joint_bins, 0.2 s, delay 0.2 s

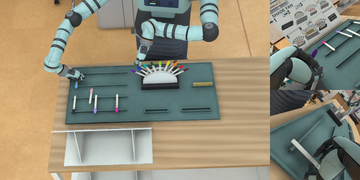R joints 59 60 -45 48 149 -113 -69, 532 -405 15, 0 0 -100, -18 98 0, 10, tips 14 23 91, 15 56 92, 6 36 63. L joints 97 31 -79 112 77 -98 147, 461 -82 133, 3 -31 -95, -100 -8 0, 0, tips 13 -34 103, 17 -46 103, 3 -45 102. Torso joints 214. Base. Camera 1625 192 1605, -56 -14 -82, -17 98 -6

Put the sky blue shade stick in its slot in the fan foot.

128 128 128 129 128 128 129 12 128 133 128 128 123 128 128 128 128 126 130 127 130 126 129 128 0 128 128 128 128 128 128 128 128 128 128 128 128 128
